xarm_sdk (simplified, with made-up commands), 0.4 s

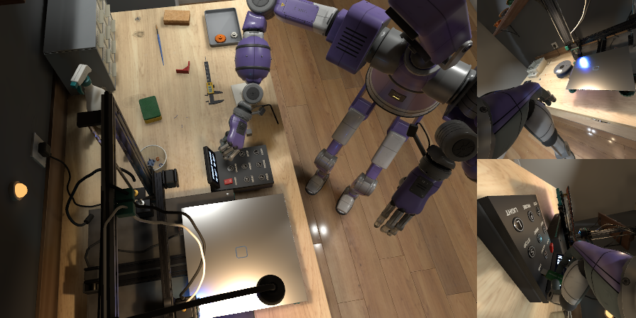R 520 -380 73, 58 -40 -71, 70 69 19, 6, tips 18 32 106, 18 60 108, 7 44 65, -10 42 58. L 494 126 334, 0 0 -100, -100 0 0, 96, tips 15 12 123, 21 -106 124, 4 -106 125, -13 -107 122. Camera 953 -18 1179, -37 -24 -90, -59 81 2
right.set_servo_cartesian([520.4, -380.2, 73.5, 165.3, 42.6, 124.4])
right.set_gripper_position(52)
right.move_thumb(18.5, 31.6, 106.5)
right.move_index(18.2, 60.5, 108.0)
right.move_middle(6.5, 44.5, 65.4)
right.move_ring(-9.8, 41.8, 58.2)
left.set_servo_cartesian([493.9, 126.1, 334.1, 179.9, 0.0, -89.9])
left.set_gripper_position(850)
left.move_thumb(15.1, 12.0, 123.1)
left.move_index(21.1, -105.6, 124.2)
left.move_middle(4.0, -106.2, 125.3)
left.move_ring(-12.6, -106.9, 121.5)

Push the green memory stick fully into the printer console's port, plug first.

right.set_servo_cartesian([516.5, -374.1, 75.1, 166.3, 53.2, 126.0])
right.set_gripper_position(0)
right.move_thumb(17.6, 36.6, 103.6)
right.move_index(19.3, 52.4, 103.9)
right.move_middle(6.5, 44.5, 63.5)
right.move_ring(-9.8, 42.8, 56.2)
left.set_servo_cartesian([494.0, 126.1, 334.0, 180.0, 0.0, -89.9])
